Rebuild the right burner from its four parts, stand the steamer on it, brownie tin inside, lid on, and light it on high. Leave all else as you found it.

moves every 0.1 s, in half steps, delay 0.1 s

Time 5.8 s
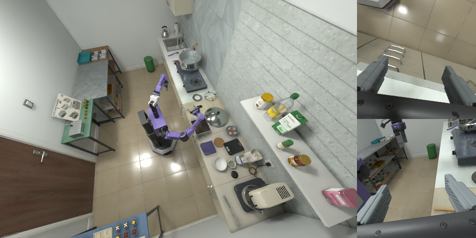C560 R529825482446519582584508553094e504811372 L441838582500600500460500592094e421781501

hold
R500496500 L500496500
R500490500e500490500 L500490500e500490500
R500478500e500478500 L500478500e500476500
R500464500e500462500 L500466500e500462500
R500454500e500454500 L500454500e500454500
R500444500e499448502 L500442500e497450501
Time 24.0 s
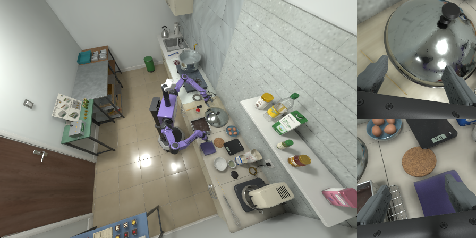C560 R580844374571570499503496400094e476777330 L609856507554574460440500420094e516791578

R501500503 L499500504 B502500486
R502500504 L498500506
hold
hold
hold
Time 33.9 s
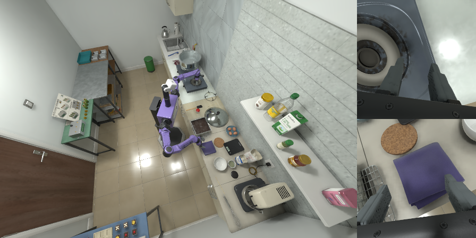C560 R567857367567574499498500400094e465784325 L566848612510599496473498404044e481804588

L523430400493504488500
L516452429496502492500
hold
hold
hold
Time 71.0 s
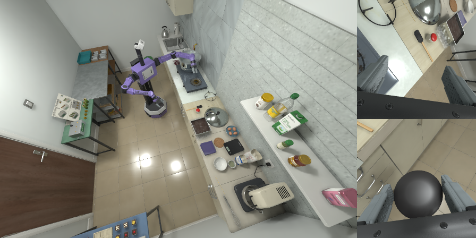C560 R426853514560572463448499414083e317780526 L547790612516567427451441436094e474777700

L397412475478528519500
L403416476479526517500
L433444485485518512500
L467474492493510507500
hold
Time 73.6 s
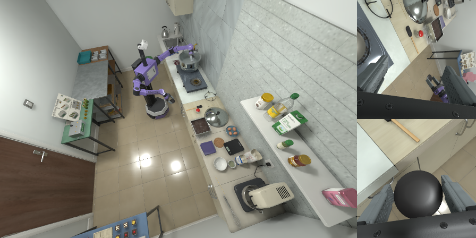C560 R476853536568571483476500403083e368780515 L547777657523558422466429438094e463775731

L502500504 B526503590
R501498503 B527503593
B527503593
B527503593
B527503592
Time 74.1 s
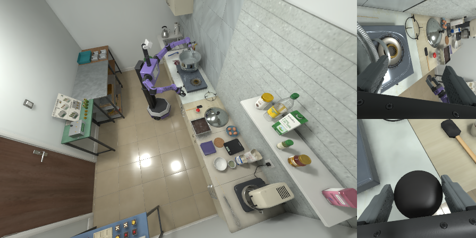C560 R520853576570572506510499400083e421780519 L548777715547558434489429430094e445775754

B527503590
B526503586
B524503581
R498498499 B523503576
B521503569
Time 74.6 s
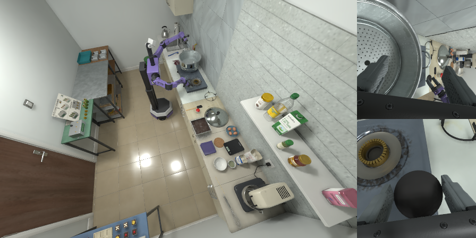C560 R544853617565572524536499407083e468780538 L534777758563558449508429430094e423775770

B519503561
L499500497 B517502552
R498498496 B515502544
B512502536
L501498496 B509502528
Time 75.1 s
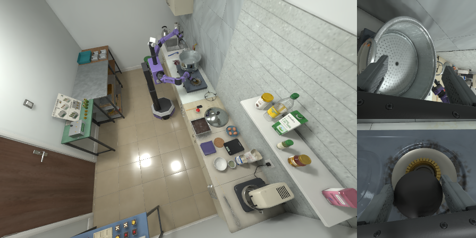C560 R554853649560572536553499415083e494780557 L518777785572558461521429432094e406775776

B506502518
R499498497 B503502510
R499498494 L502498497500502500500
hold
hold
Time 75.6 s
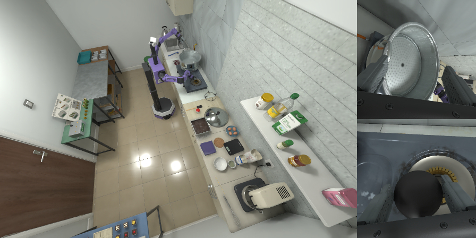C560 R555853654558572538555499417083e498780561 L515777789573558463523429433094e404775777

hold
hold
R531512482500496500500 B500500500
R560526468502494501500
R566544462501494503500
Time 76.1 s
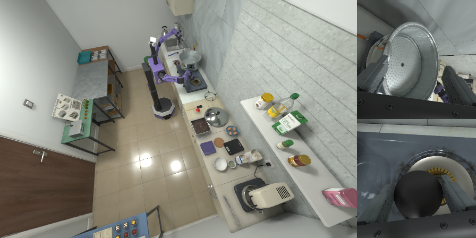C560 R560855652558572539557499418083e498781560 L515777790573558463523429433094e404775777

R545552475
R520538487
R505518496
hold
hold
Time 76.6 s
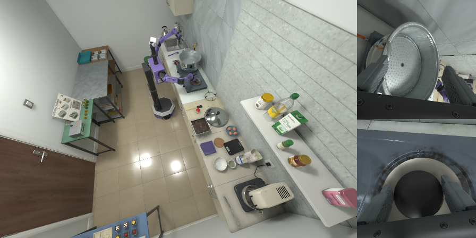C560 R566862649556572540558500419083e499784561 L515777790573558463523429433094e404775777

hold
R503504499
R506508502
R506512502
R502512501
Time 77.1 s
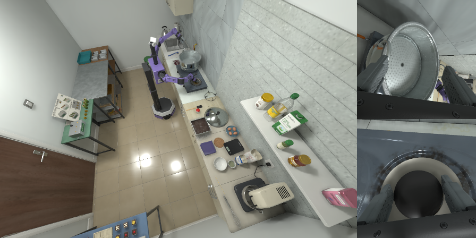C560 R567864649556572540558500419083e500785562 L515777789573558463523429433094e404775777

R500508500
hold
hold
hold
R500502500500500500511
hold
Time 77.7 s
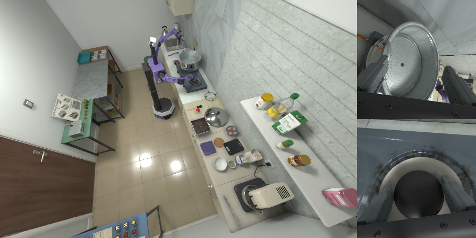C560 R567864649557572540558500419083e500785562 L515777789573558463523429433094e404775777

hold
hold
hold
hold
R502468497
R506442487
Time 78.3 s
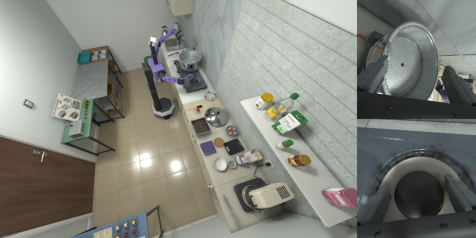C560 R567864649557572540558500419094e500785562 L515777790573558463523429433094e404775777

R525442454501504498500
R542468418501508498500
R559494393501512498500
R566508383501512498500
R567512381501512498500
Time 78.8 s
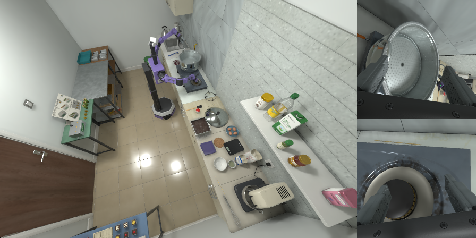C560 R576857631560571537553500415094e494783553 L515777789573558463523429433094e404775777

R565514380501512498500
R565512380501514498500
R565512380501514498500
R566512378501514498500
R565512380499512497500
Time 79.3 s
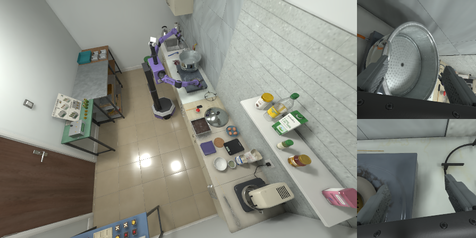C560 R592860601564570532544500410094e490786547 L515777789573558463523429433094e404775777

R565512380499512497500
R567512381499512497500
R567512381502512497500
R562512388502512497500
R542508422
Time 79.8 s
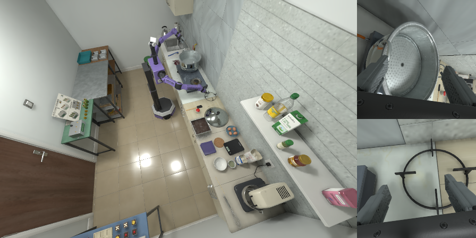C560 R606863577568569527536500407094e491794548 L515777789573558463523429433094e404775777

R520504463
R504500493498502499500
R499498502
hold
hold
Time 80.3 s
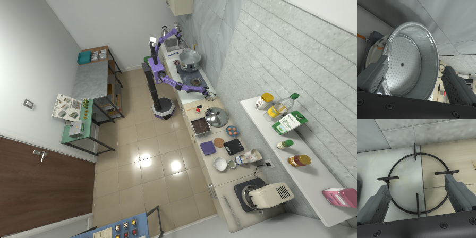C560 R608863572569568525534500406094e492796549 L515777790573558463523429433094e404775777

R496522502500504500460
R494544506502508501460
R490558508502512501460
R491558506500510500481
R494550506500508500500
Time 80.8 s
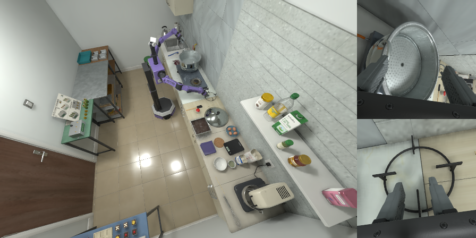C560 R607872573570568521529500404035e494797550 L515777789573558463523429433094e404775777

R496544502
R498538499
R500532500
R500522500
R500510500
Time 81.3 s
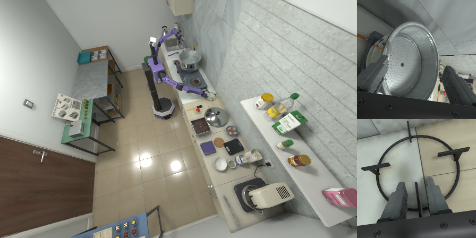C560 R606880574570568520527501404035e495801553 L515777789573558463523429433094e404775777

hold
hold
hold
R500500500500500500465
hold
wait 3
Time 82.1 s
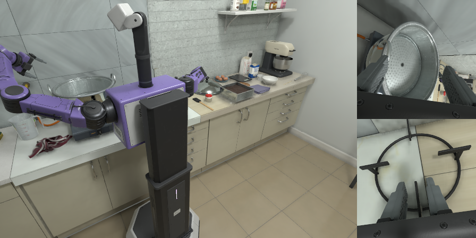C532 R484692670462568562586500551021e534613568 L300589524516558580559429539094e342587421

hold
hold
hold
R502470499
R502440493
R503408479
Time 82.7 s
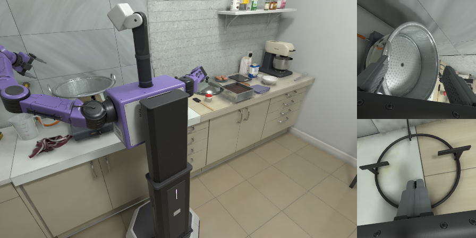C532 R485688669462569562586500551004e535610567 L300589525516558580559429540094e342587421

R506396458
R510390441
R509390431
R505396427
R497400423
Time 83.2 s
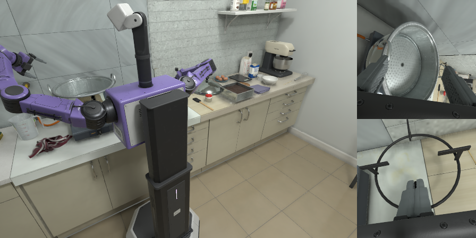C532 R487665657463569562586500551004e552599557 L300589524517558580559429539094e342587421

R482412415
R462424408
R444448403
R429468403
R417492405
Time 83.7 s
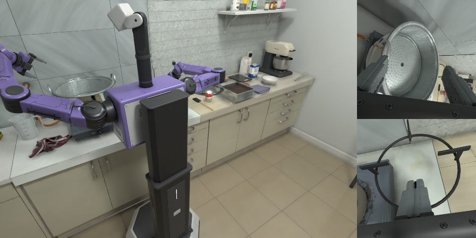C532 R478650637463569562586500551004e563610548 L301589524517558580559429539094e342587421

R410510409
R407526414e464436532
R405530418e449428539
R403536420e433430545
R405536421
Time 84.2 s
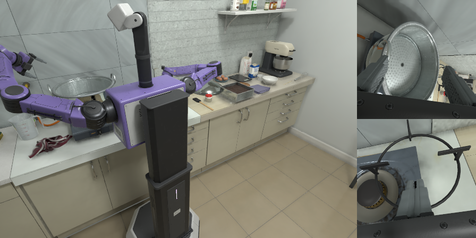C532 R457655618463569563586500551004e554597556 L300589524516558580559429540094e342587421

R405536421
R406536420
R406536420
R411534426
R438522448
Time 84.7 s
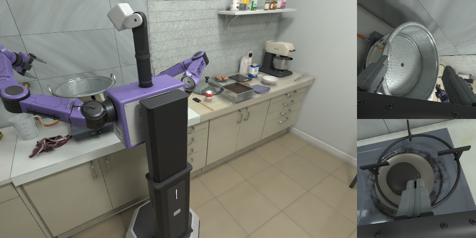C532 R436664600463569563586500551004e530587566 L300589524516558580559429540094e342587420

hold
hold
hold
hold
R500498500
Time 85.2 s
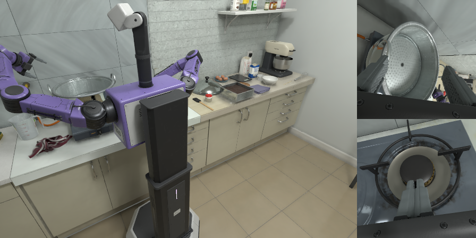C532 R432665597462569562586501551004e526586567 L301588524516558580559429539094e342587421

hold
hold
R500496500
hold
hold
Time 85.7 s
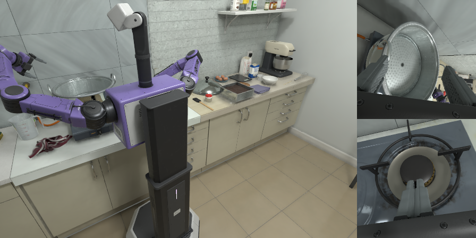C532 R432665597462569562586501551004e526586567 L300589524516558580559429539094e342587421

hold
R498518504
R500538506
R500548506
R498542504
R498532501
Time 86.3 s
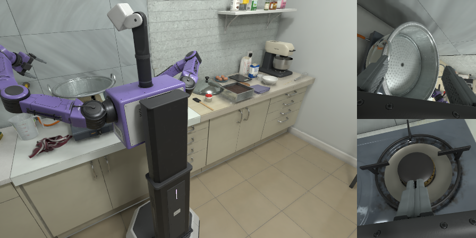C532 R432672598462569562586500551004e523590568 L300589524516558580559429540094e342587421

R500524500
hold
hold
R500502500
hold
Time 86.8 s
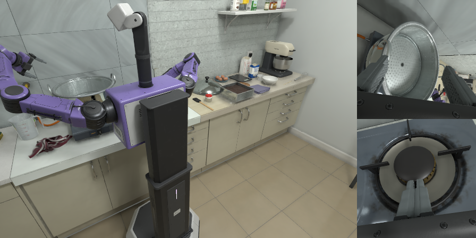C532 R432676598462568563586500551004e522591569 L300589524516558580559429539094e342587421

hold
R500502500499500498521
hold
hold
hold
hold
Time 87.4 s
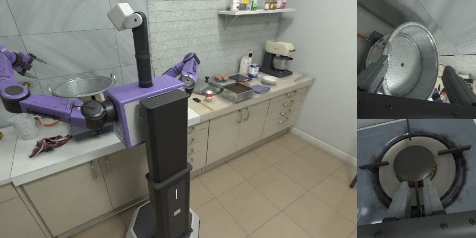C532 R432676598463569562586500551025e521591569 L300589524516558580559429539094e342587421

hold
hold
hold
R501500502
R503500500
hold
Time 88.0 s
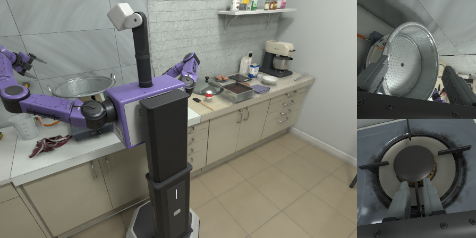C532 R432676598463569562586500551025e522591569 L300589524516558580559429539094e342587421

hold
R500500500
hold
R500496500500500500507 L499504498500500500460
R500468500 L495528491500498500460
R496436498498498504500 L488556484500498500460
R479406494491498511500 L483576475500496500478
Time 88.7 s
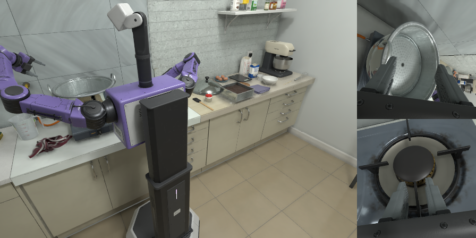C532 R432673598462569562586500551032e524589568 L300591524516558580558429540054e341589418

R463392488482496516500 L483576475
R445386482474494522500 L490554482
R436384482470492526500
R433384481468490530500
R430382481468490530500 L501500502
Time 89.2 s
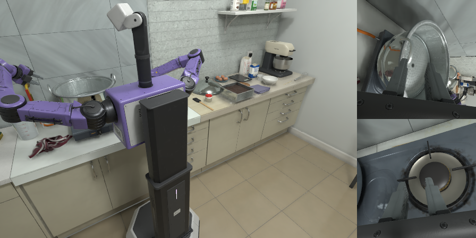C532 R422649595450571549582522553032e530583565 L297604520515558580558429541032e341593413

R429382480468492530500
R424384476467492529500
R421388476467492529500
R417390475465490530500
R415390476467490532500
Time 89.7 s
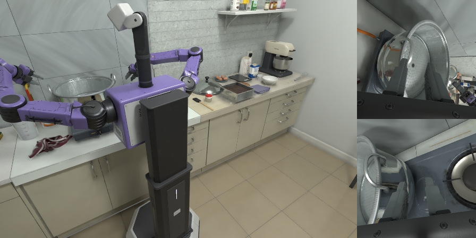C532 R405622590431567528570553548032e525581565 L297604520515558580558429541032e341593414

R419396478470492529500
R444430485480494520500
R474468491
hold
R503500500498500501500
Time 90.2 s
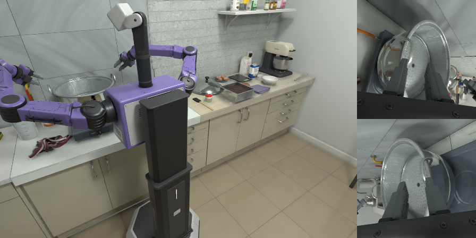C532 R391606587420558513558570541032e518580566 L297604520515558580558429541032e341593414

hold
hold
hold
hold
hold
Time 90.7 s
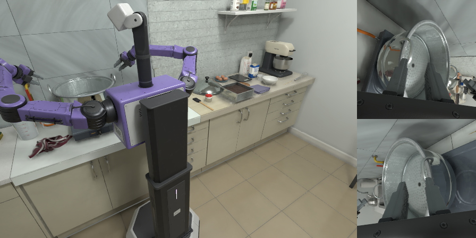C532 R392606587420558513558571541032e519581566 L297604520515558580558429541032e341593414

R500502500 L498500501
hold
hold
hold
hold
R484518506 L502518517501498502500
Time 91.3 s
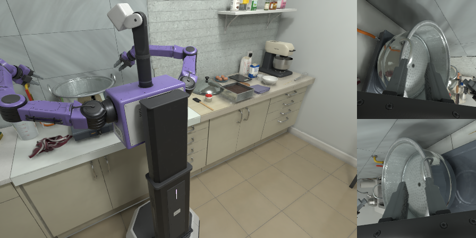C532 R392606587420558513558571541032e519581566 L297604520515558580558429541032e341593414

R469536514501500502500 L503536534
R458552518 L502550548
R456550520 L501550550
R459542514 L503542546
R465530509 L507532539
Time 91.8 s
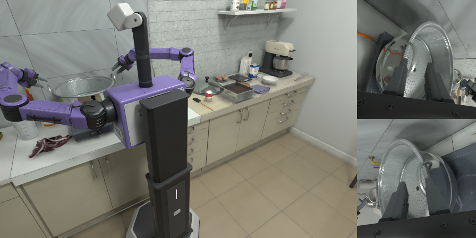C532 R384615590419558513557571541032e510584568 L297612528514558580558429541032e340595419

R468524506 L508524533
R470520505 L508522530
R479516503 L503516521
hold
hold
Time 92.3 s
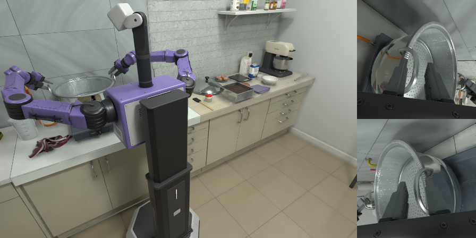C532 R378620591419558513557571541032e504585568 L299618535514558580558429541032e339596423

hold
hold
hold
hold
R500498500
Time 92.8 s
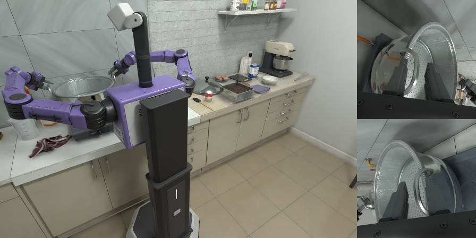C532 R378620591419558513557571541032e505585568 L299618535514558580558429541032e339596423

hold
hold
hold
hold
R501500502500502500468 L501500502500500500468
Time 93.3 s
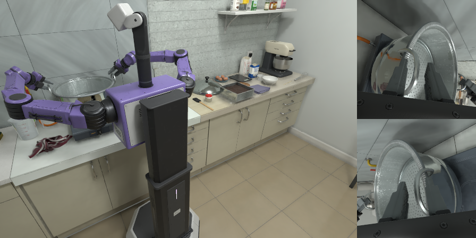C532 R378620591419558513557571541032e505585568 L299618535514558580558429541032e339596423

hold
hold
hold
hold
hold
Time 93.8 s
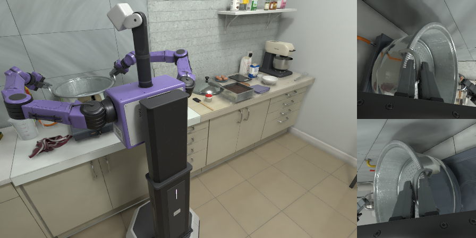C532 R378620592419558514558571541013e505585568 L298618535514558580558429541012e339596423

R497482497 L504484502
R496468495 L507470502
R496450495 L508452503
R500434494 L511434504
R517424496504500505500 L529426506
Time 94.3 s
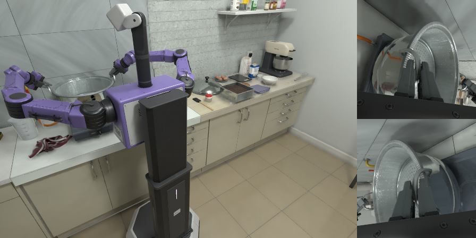C532 R377618593421560513559570540012e504584568 L297616536514559579558430542012e340595424

R535430501 L548432509
R553448509 L567450519
R564464518 L576466529
R579474529504504507500 L586476544504502499500
R591478535505506506500 L596478555504506499500
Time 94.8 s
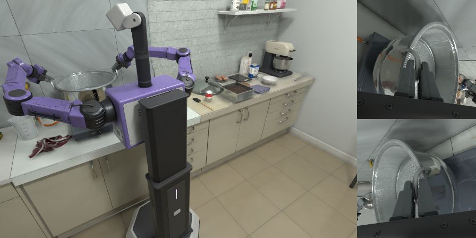C532 R386611596421560513559570540012e514584568 L306609540513559580558430542012e340592424

R601478537504508505500 L604478561502508499500
R605478535503508503500 L606478561502506499500
R604476537501508504500 L606478561502506499500
R601476537504508505500 L605476562503506500500
R599476538505508506500 L602476562506508500500
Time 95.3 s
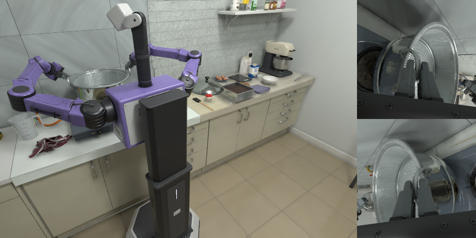C532 R409611606422560516561570537012e532588566 L326609554518559578559430540012e341589432

R599478538505510506500 L603478564506508500500
R601478537503510503500 L605480562503508497500
R601478537503510503500 L605478562502508499500
R601478537 L605476562503508500500
R601478537504510505500 L604476561506508500500
